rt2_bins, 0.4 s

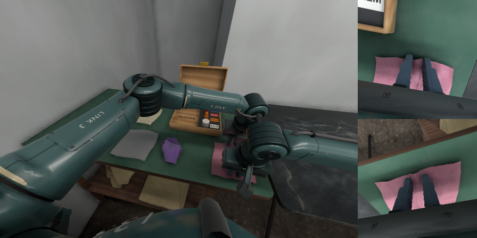R 345 -118 14, 18 -1 -98, 4 100 0, 18. L 474 -126 14, 17 -1 -98, -5 -100 0, 18. Base. Head 13 39. Camera 112 19 406, 76 17 -63, 22 -98 0

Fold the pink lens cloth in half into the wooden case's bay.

0 128 128 129 128 128 128 223 127 128 128 129 128 128 225 128 128 128 128 128
